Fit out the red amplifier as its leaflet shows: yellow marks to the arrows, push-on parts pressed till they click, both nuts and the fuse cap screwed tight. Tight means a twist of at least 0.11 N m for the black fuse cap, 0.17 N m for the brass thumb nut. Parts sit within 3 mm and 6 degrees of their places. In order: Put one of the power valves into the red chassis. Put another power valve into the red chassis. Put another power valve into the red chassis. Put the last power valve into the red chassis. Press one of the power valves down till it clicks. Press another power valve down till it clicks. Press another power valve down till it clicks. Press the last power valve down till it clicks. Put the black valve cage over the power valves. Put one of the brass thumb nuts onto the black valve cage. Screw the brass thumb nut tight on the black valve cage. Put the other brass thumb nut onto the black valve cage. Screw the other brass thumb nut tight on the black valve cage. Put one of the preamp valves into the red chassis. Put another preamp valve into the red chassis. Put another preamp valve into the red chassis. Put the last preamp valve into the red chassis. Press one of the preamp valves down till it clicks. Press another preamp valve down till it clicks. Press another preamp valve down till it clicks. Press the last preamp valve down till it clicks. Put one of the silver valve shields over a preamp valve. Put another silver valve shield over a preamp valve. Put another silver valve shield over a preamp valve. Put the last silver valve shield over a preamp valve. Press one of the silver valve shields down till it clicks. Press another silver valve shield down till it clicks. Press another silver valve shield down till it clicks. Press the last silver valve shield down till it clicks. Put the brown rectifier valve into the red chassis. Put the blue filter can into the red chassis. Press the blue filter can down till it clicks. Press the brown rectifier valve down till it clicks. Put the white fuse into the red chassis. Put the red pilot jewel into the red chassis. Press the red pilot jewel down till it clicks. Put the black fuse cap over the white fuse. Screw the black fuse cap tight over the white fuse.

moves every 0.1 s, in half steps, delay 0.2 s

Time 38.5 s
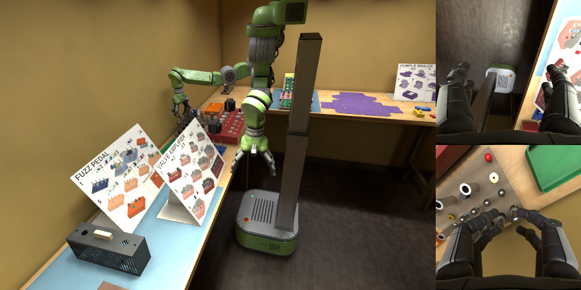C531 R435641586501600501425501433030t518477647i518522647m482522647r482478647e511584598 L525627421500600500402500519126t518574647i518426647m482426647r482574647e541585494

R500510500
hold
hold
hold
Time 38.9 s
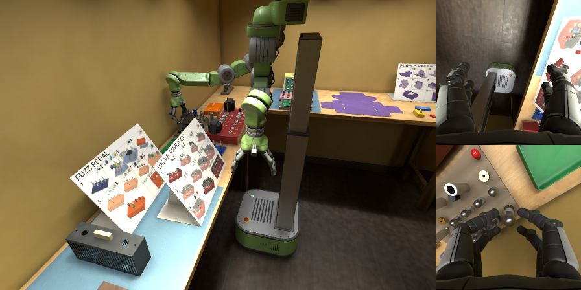C531 R430645585500600500423500437032t518476647i518524647m482524647r482477647e507581597 L525627421500600500402500518126t518574647i518426647m482426647r482574647e541585494

hold
hold
hold
R506496501
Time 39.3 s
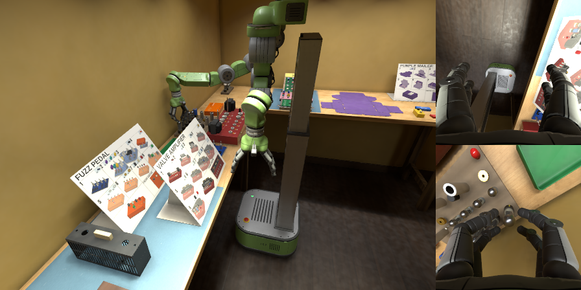C531 R430646585500600500423500437032t518476647i518524647m482524647r482477647e507582597 L525627421500600500402500518126t518574647i518426647m482426647r482574647e541585494

hold
R503498501
hold
R503500501
R504508500
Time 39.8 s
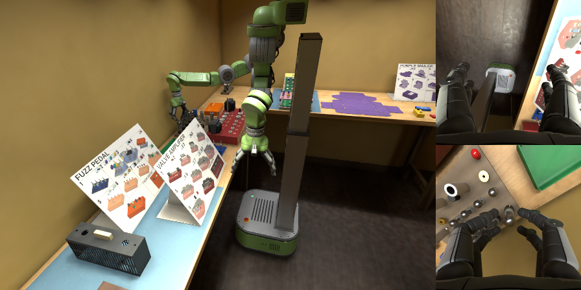C531 R430645585500600500423500437032t518476647i518524647m482524647r482477647e507582597 L525627421500600500402500518126t518574647i518426647m482426647r482574647e541585494

R503518498
R503524498
R502526499500500500500
R503526501
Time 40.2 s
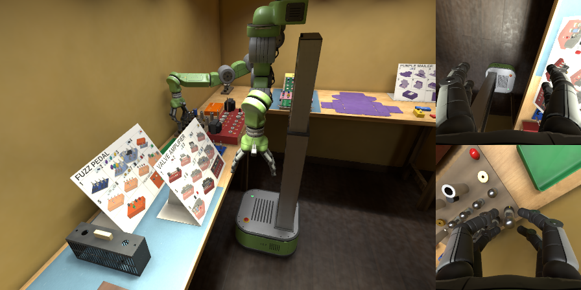C531 R431647584500600500423500437032t518476647i518524647m482524647r482477647e507582597 L525627421500600500402500518126t518574647i518426647m482426647r482574647e541585494

R503522501
R504512502
R504504502
hold
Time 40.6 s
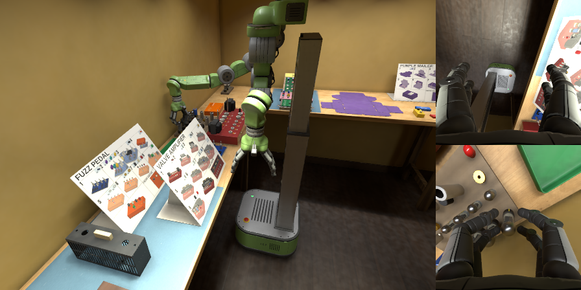C531 R430653584500600500423500437032t518476647i518524647m482524647r482477647e506583597 L525627421500600500402500518126t518574647i518426647m482426647r482574647e541585494

hold
Rt500505500i500495500m500495500r500505500
hold
Rt500501500i500499500m500499500r500502500
Rt500507497i500489496m500488496r500513495
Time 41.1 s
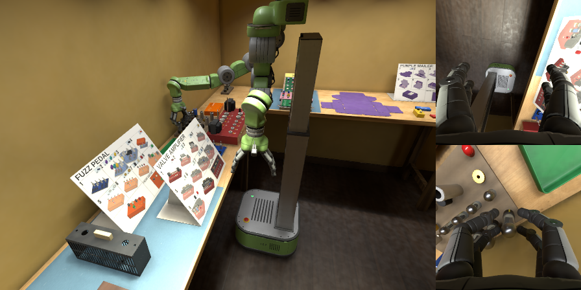C531 R430654584500600500423500437028t518479647i518522647m482522647r482478647e506583597 L525627421500600500402500518126t518574647i518426647m482426647r482574647e541585494

R503490501t500515493i500478490m500476489r500524489
R504476502t500519491i500473487m500471486r500529486
R509458503499494503500t500513494i500481491
R520446509503484508500t500489505i500515507m500498501r500500501
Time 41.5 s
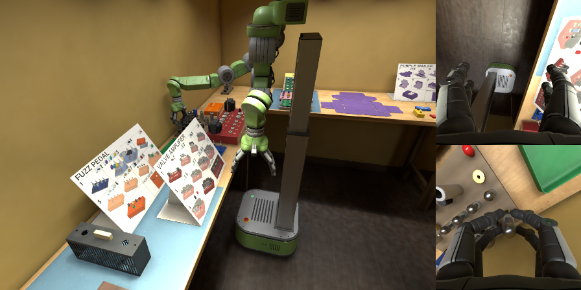C531 R430652584500600500423500437001t518490642i518507641m482520646r482481646e506583597 L525627421500600500402500518126t518574647i518426647m482426647r482574647e541585494

R537434514504468514500
R558426520507454522500r500501501
R581428526509450521500t500496502m500496500
R598444530509456511500r500503500
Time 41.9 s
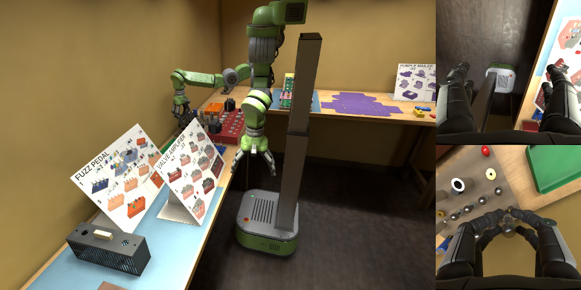C531 R435641586492600501434496425016t518483646i518515645m482521647r482479647e513588598 L525627421500600500402500518126t518574647i518426647m482426647r482574647e541585494

R607462529508464497500r500504499
R615480528504472488500m500495499r500505499
R621490529501478483500
R624496530501480483500r500506498
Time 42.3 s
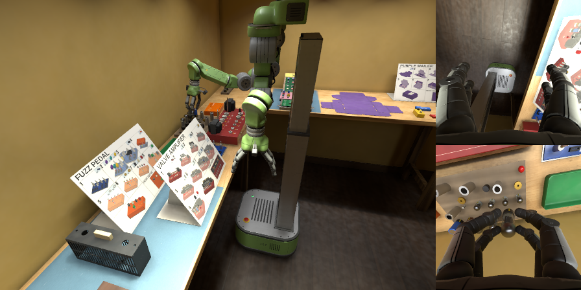C531 R452631591484599502457495410022t518481647i518519646m482521648r482478648e534595601 L526627421500600500402500518126t518574647i518426647m482426647r482574647e541585494

R624496527500480486500m500494498
R626500526500482486500r500507498
R619504526500484488500
R605510523501486490500r500507498
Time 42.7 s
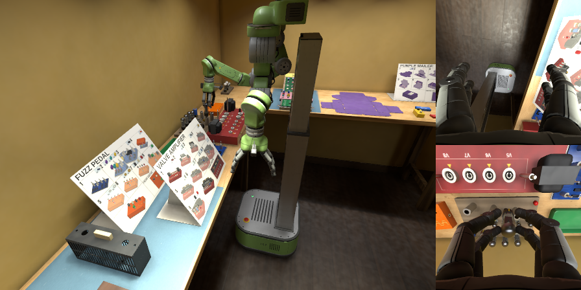C531 R481629597494600501473499404022t518481647i518519646m482521648r482479647e553595605 L525627421500600500402500519126t518574647i518426647m482426647r482574647e541585494

R580516517499488491500m500493498e575480509 Le500502500
R551522512r500508497
R526522507500496496500m500493497
R509516503m500492497r500509497
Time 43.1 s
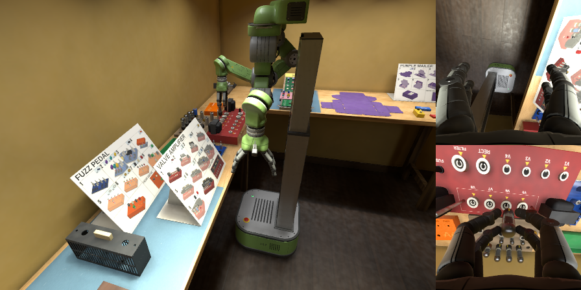C531 R500631601499600499483499402022t518481647i518519646m482521647r482479647e572593608 L526626421500600500402500519126t518574647i518426647m482426647r482574647e541585494

R502506503
Rm500491497
Rr500509497
hold
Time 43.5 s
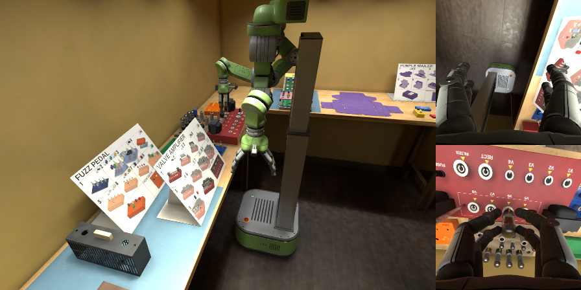C531 R502633602500600500484500401022t518481647i518519646m482521647r482480647e576593608 L525627421500600500402500518126t518574647i518426647m482426647r482574647e541585494

Rm500490497r500510497
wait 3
R499504503501498502500m500489497r500511497
R499508503500498504500
R502510503
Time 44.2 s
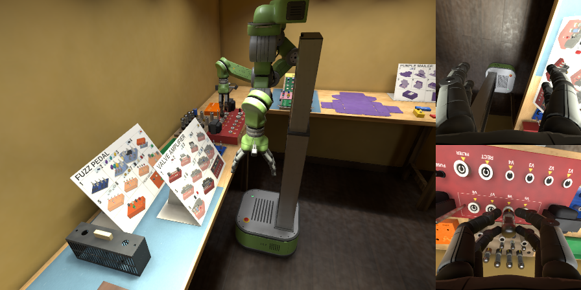C531 R502633602501600500484500401022t518481647i518519646m482521647r482480647e576593608 L525627421500600500402500518126t518574647i518426647m482426647r482574647e541585494

R502512503m500488496
R501514502r500512496
R501512502
R501510502m500487496
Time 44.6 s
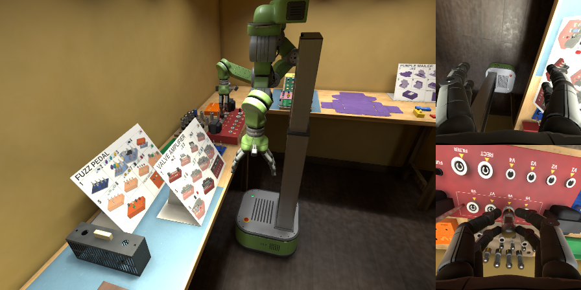C531 R502635602499600500485500401022t518481647i518519646m482520647r482480647e577595608 L525627421500600500402500518126t518574647i518426647m482426647r482574647e541585494

R501510502r500513496
R501508502
hold
hold
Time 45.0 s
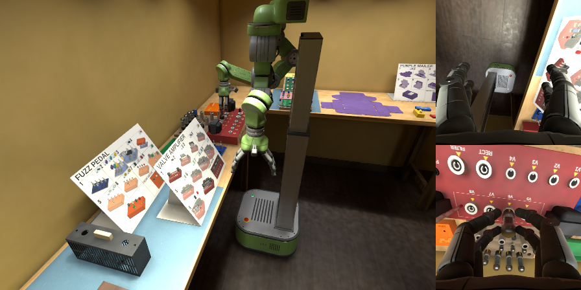C531 R502638602499600500485500401022t518481647i518519646m482520647r482480647e577597608 L525627421500600500402500518126t518574647i518426647m482426647r482574647e541585494

Rm500486495r500514495
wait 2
R501502502
Rm500485495
Rr500514495
Rr500515495
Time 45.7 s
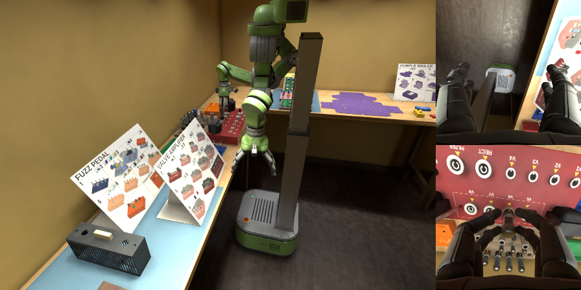C531 R502639602499600500484500401022t518481647i518519646m482520647r482480647e577597608 L525627421500600500402500518126t518574647i518426647m482426647r482574647e541585494

hold
Rt500494500i500506500m500491496r500509496
Rt500493500i500507500m500493496r500507496
Ri500506500m500494496r500506496
Rm500494497r500505497
Rm500495498r500504498
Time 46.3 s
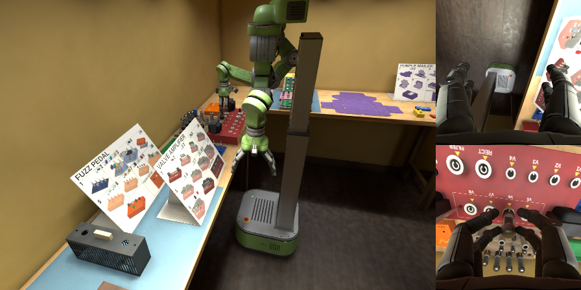C531 R502639602499600500485500401030t518477647i518523647m482520646r482480646e577597608 L525627421500600500402500518126t518574647i518426647m482426647r482574647e541585494

Rm500496498r500503498
Rm500497499r500503499
Rm500498499r500502499
Rm500499500r500502500
Rm500500501r500501500
Rm500501501r500500501
hold
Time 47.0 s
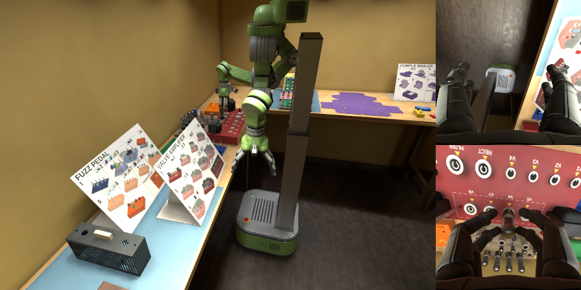C531 R502639602499600500484500401035t518474647i518526647m482521645r482478645e577597608 L525627421500600500402500518126t518574647i518426647m482426647r482574647e541585494

Rm500501500r500499501
Rm500502501r500498501
Rm500503501r500497501
hold
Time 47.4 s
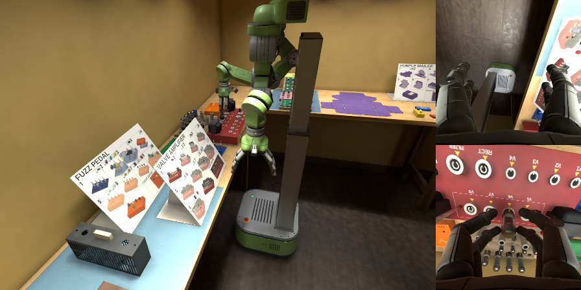C531 R502639602499600500484500401035t518474647i518526647m482522646r482478646e577597608 L525627421500600500402500518126t518574647i518426647m482426647r482574647e541585494

hold
Rt500503500i500497500m500497500r500503500
Rt500505500i500495500m500495500r500505500
Rt500505500m500495500r500505500
Rt500504500i500495500m500496500r500504500
Rt500508497i500489496m500488496r500512496
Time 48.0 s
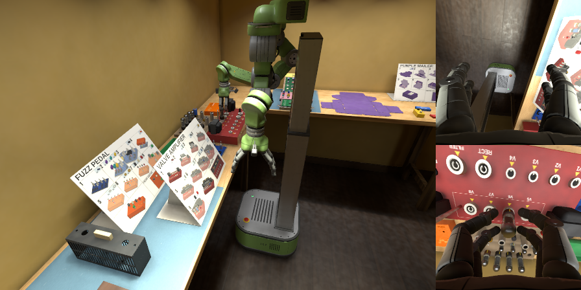C531 R502639602499600500484500401031t518477647i518524647m482523647r482477647e577597608 L525627421500600500402500518126t518574647i518426647m482426647r482574647e541585494

Rt500517493i500476490m500474489r500526489
Rt500500501i500500501m500498500r500502500
Rr500502500
Rt500491504i500513505m500498500
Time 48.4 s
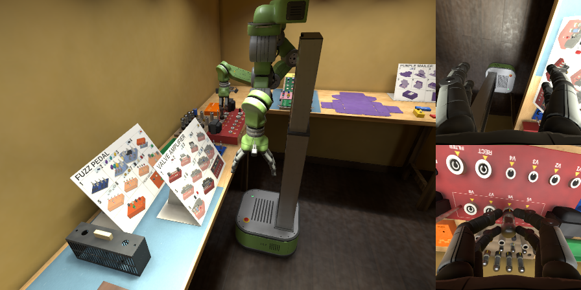C531 R502639602499600500484500401016t518484645i518516645m482520647r482480647e577597608 L525627421500600500402500518126t518574647i518426647m482426647r482574647e541585494

Rt500496501
Rm500496499r500504499
R501500502500498500500
R502500503500492500500m500495499
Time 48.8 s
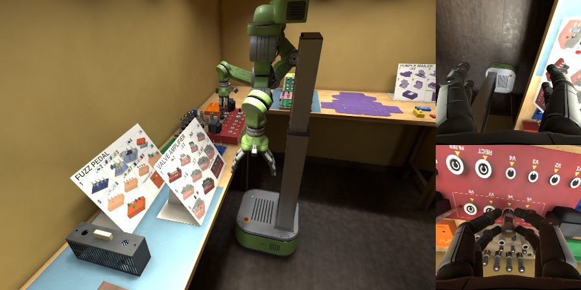C531 R502639602499600500484500401020t518482647i518518646m482521647r482479647e577597608 L525627421500600500402500518126t518574647i518426647m482426647r482574647e541585494

R502500503500486500500r500505499
R502500503500488500500
R501500502m500494498r500506498
hold
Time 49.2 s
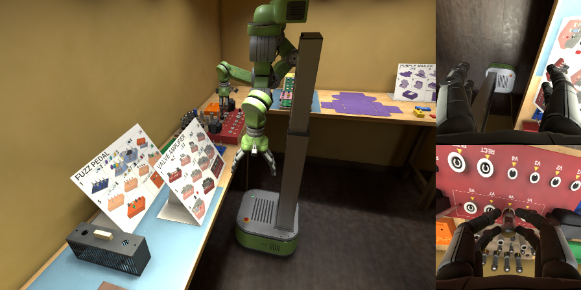C531 R502639602499600500490500401022t518481647i518519646m482521647r482479647e577597608 L525627421500600500402500518126t518574647i518426647m482426647r482574647e541585494

hold
Rt500494499i500506500m500500498r500501498
Rt500493500m500502499r500499499
Ri500506500m500502499r500498499
Rm500502499r500497499
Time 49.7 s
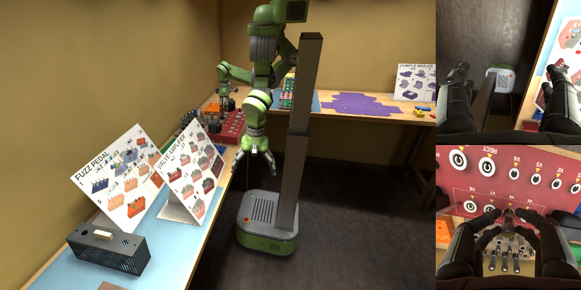C531 R502639602499600500492500400024t518480647i518520646m482521647r482479647e577597608 L525627421500600500402500518126t518574647i518426647m482426647r482574647e541585494

Rm500502500r500497500
Rm500503501r500497501
hold
hold
R501484502t500503499i500497499m500497499r500502499
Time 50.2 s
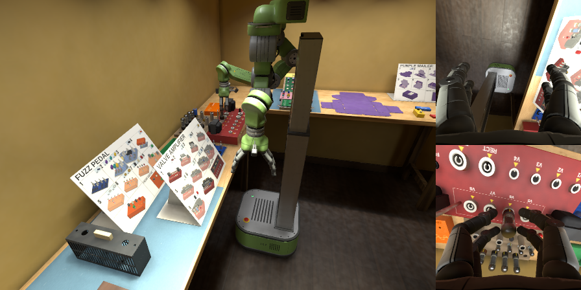C531 R502639602499600500492500400035t518474647i518526646m482525646r482475646e577597608 L525627421500600500402500518126t518574647i518426647m482426647r482574647e541585494

R499466503t500508498i500490497m500489497r500511497
R492458503500504500500t500503499i500497499m500496499r500504499
R481460500500508500500t500507498i500490497m500490497r500511497
R450474496500516500500t500496501i500504502m500505502r500495502
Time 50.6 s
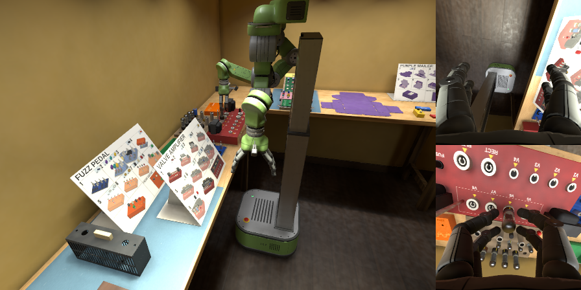C531 R502635602498600500492500400030t518477646i518523646m482522646r482477646e577595608 L525627421500600500402500518126t518574647i518426647m482426647r482574647e541585494

R419492495499524498500
R390506495499532498500e390500492
R373516494500540500500e380494491
R367522493498542501500
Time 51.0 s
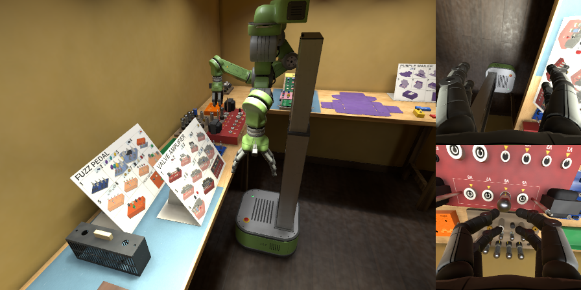C531 R489630601500600500478500402029t518477646i518522646m482522646r482478646e565592607 L526627421500600500402500518126t518574647i518426647m482426647r482574647e541585494

R369522492499544503500i500501500m500501500
R369522492499544503500
R371524492499542503500
R384528494500538504500
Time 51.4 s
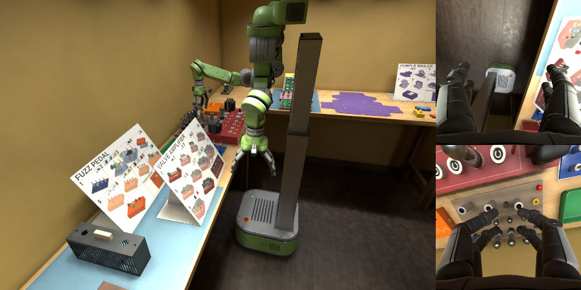C531 R462635600501600500450501414032t518476646i518523647m482523647r482476647e539591605 L525627421500600500402500518126t518574647i518426647m482426647r482574647e541586494

R401532494500534504500
R430532495499524506500
R460528497499514506500
R486520500
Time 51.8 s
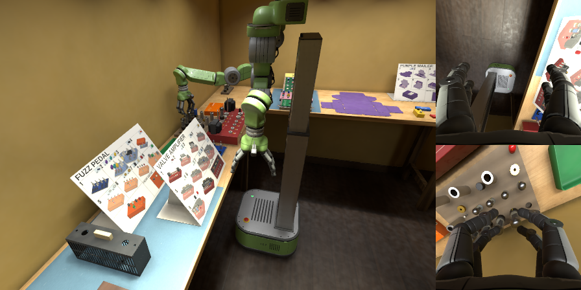C531 R440641598502600501431502428032t518476646i518524647m482524647r482476647e516587604 L525627421500600500402500519126t518574647i518426647m482426647r482574647e541586494

R498510501499502503500
hold
hold
hold
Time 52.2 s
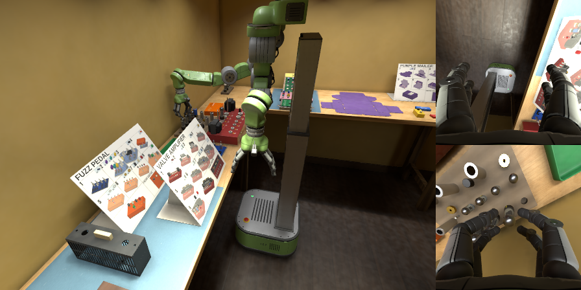C531 R435645598500600500426500433032t518476646i518524647m482524647r482476647e512586603 L525627421500600500402500518126t518574647i518426647m482426647r482574647e541586494

R502510499
R503520498
R503526498
R503526501
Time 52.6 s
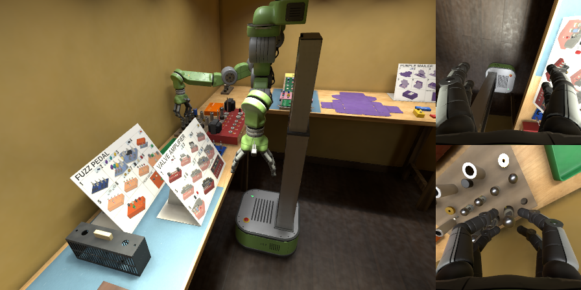C531 R435646597500600500426500433032t518476646i518524647m482524647r482476647e512586603 L525627421500600500402500518126t518574647i518426647m482426647r482574647e541586494

R503528501
R504524502
R503514501
hold
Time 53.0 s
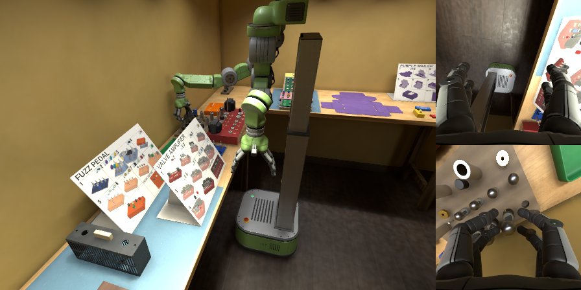C531 R435653597500600500426500433032t518476646i518524647m482524647r482476647e512588603 L525627421500600500402500518126t518574647i518426647m482426647r482574647e541586494

hold
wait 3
R504496502
hold
hold
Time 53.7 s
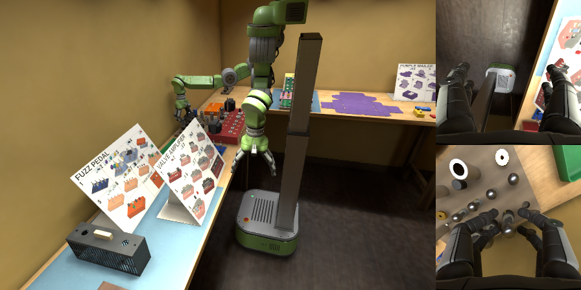C531 R435654597500600500426500433032t518476646i518524647m482524647r482476647e512588603 L525627421500600500402500518126t518574647i518426647m482426647r482574647e541586494

hold
Rt500504500i500495500m500495500r500505500
hold
Rt500504500
Rt500503499i500495498m500494498r500506498
Rt500511496i500483493m500480492r500520492
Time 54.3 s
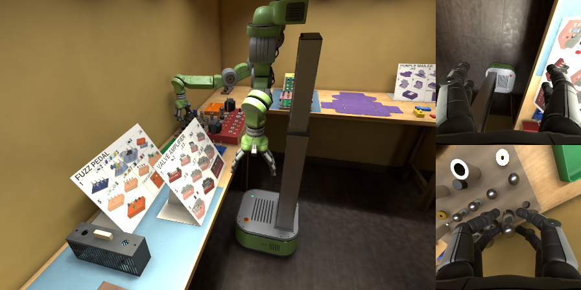C531 R435653597500600500426500433025t518479646i518520647m482522647r482478647e512588603 L525627421500600500402500518126t518574647i518426647m482426647r482574647e541586494

Rt500519491i500473486m500469485r500531485
R503488501i500476488m500469485r500531485
R503472501t500492504i500513506m500499500r500502500
R506454501500498500500m500499501
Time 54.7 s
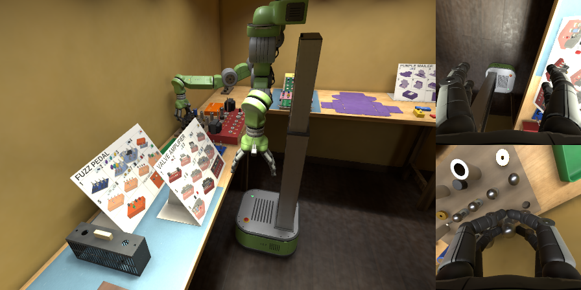C531 R435653597500600500426500433000t518492641i518503639m482520646r482480646e512588603 L525627421500600500402500518126t518574647i518426647m482426647r482574647e541586494

R508438502499496498500m500498501r500502501
R519422500498496494500r500503500
R532412498497494492500m500495499
R555418493497496492500m500495499r500505499
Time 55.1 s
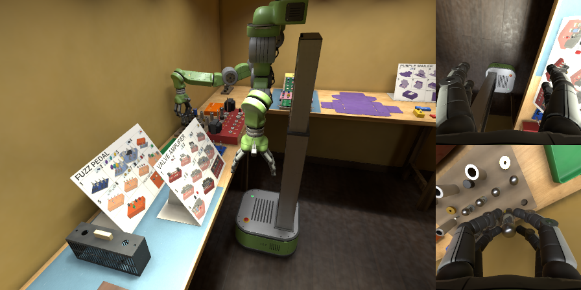C531 R435645597500600500427500431018t518483646i518516646m482522648r482479647e512586603 L525627421500600500402500518126t518574647i518426647m482426647r482574647e541586494

R583432489498502494500m500494498
R608452483501504497500r500506499
R625466479501502502500m500494498r500506498
R632476477499498503500m500493498r500507498
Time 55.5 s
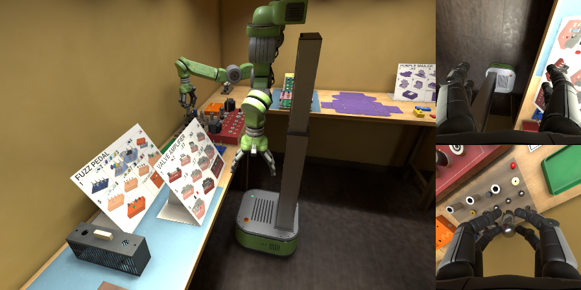C531 R449628595504600498428502431021t518482647i518519647m482521648r482479648e519584603 L525627421500600500402500518126t518574647i518426647m482426647r482574647e541586494

R635484477499494503500
R631494478498490501500r500507498
R626504478499486498500m500492497r500508497e618500510 Le500502500
R608520483499492498500e601506513
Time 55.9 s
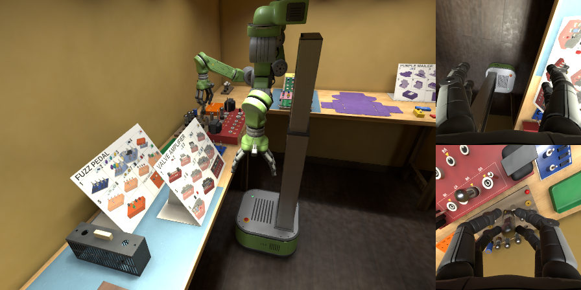C531 R472623591500600498429499430021t518482647i518519647m482521647r482479648e543587603 L525627421500600500402500518126t518574647i518426647m482426647r482574647e541586494

R581536489502506499500r500509497e576520511 Le501494502
R552546495503516498500m500491497
R524542501503520498500
R508532502501516497500r500510497e508516502
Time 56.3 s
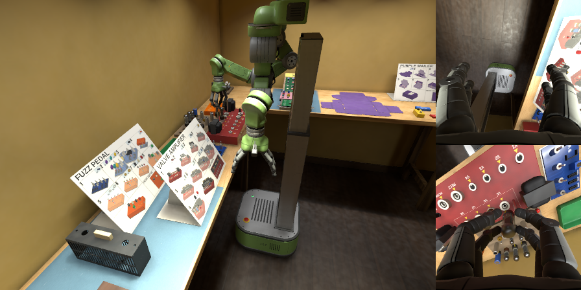C531 R495628587499600499430498428021t518482647i518519647m482521647r482479647e565591606 L525627421500600500402500519126t518574647i518426647m482426647r482574647e541586494

R503518501m500490497e506502501
Re503498501
Rr500511496
Rm500489497
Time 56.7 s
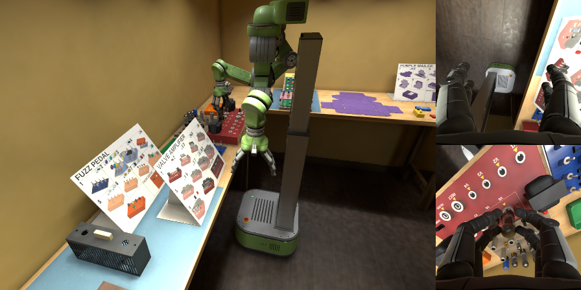C531 R497633587500600499424500435021t518482647i518519647m482521647r482479647e568594606 L525627421500600500402500518126t518574647i518426647m482426647r482574647e541585494

R502500503r500512496
Rm500488496
R501500502
Rr500512496
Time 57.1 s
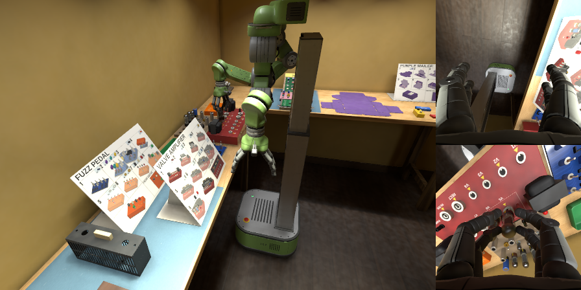C531 R497634587500600499424500435021t518482647i518519647m482521647r482480647e568594606 L525627421500600500402500518126t518574647i518426647m482426647r482574647e541585494

Rm500487496
Rr500513496
R501502502498498501500
R501504502498496501500m500486496
R502508503r500514496
R502512503m500485495
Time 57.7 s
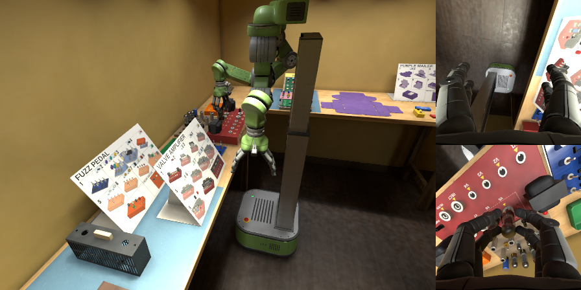C531 R497634587500600499425499434021t518482647i518519647m482521647r482480647e568595606 L525627421500600500402500518126t518574647i518426647m482426647r482574647e541585494

R499512503498500501500
R501512502r500515495
R501512502m500485495
R501512502
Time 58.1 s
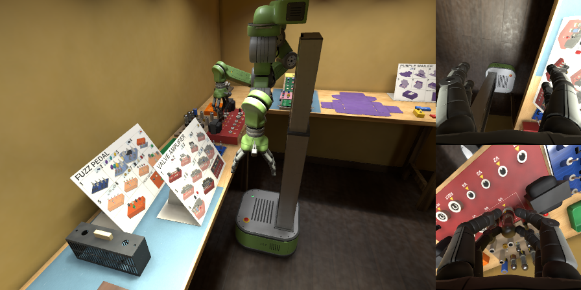C531 R497636587500600498426499433021t518482647i518519647m482520647r482480647e569596607 L525627421500600500402500518126t518574647i518426647m482426647r482574647e541585494

R501506502m500484494
Rr500516495
hold
Rm500483494
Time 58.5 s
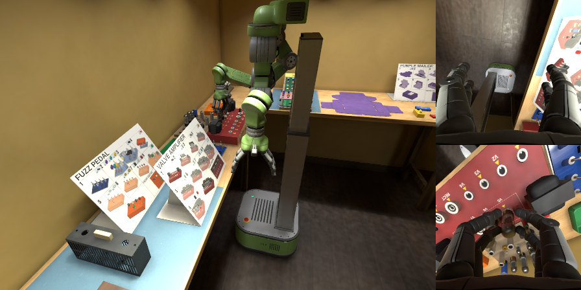C531 R497638587499600498426498433021t518482647i518519647m482520647r482480647e569598607 L525627421500600500402500518126t518574647i518426647m482426647r482574647e541585494

Rr500517494
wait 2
R501502502
Rm500482494r500518494
hold
Rm500482493
hold
Rt500494500i500506500m500487494r500512495
Rt500493500i500507500m500489495r500510495
Rm500490495r500509495
